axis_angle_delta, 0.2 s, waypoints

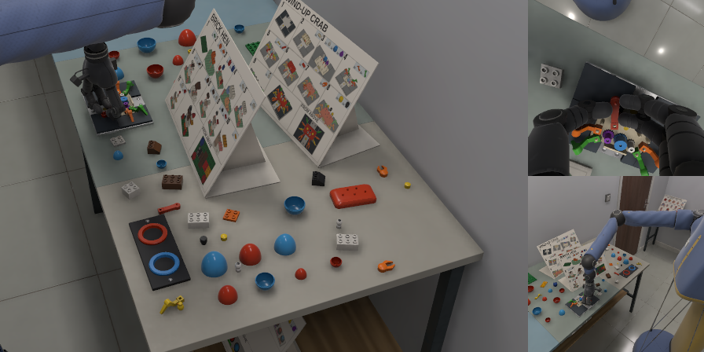R 708 122 817, 1 -1 -100, 6 100 -1, 8, tips 0 -17 158, 15 14 159, -15 14 160. Base. Camera -178 -1279 1999, 55 51 -66, 69 -73 1

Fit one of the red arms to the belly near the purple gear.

position: 0.0 0.0 -0.1; rotation: 0.15 -0.08 -0.99 0.4; gripper: 0.0; thumb: 0.0 0.3 -0.1; index: 0.0 -0.2 -0.1; middle: 0.0 -0.2 -0.1
base: 0.0 0.0 0.0
